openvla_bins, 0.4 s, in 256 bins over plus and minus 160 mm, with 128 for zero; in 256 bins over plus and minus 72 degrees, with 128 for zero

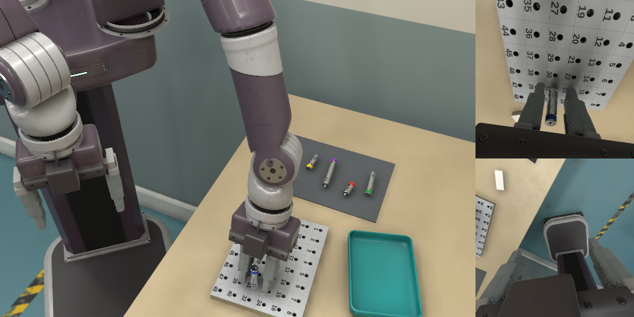R -217 67 672, 1 72 70, -96 21 -20, 94. L 31 191 789, -11 86 50, 91 29 -31, 30. Camera 722, -1 -72 -70

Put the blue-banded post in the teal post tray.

128 128 128 128 128 128 255 130 125 129 109 130 146 81
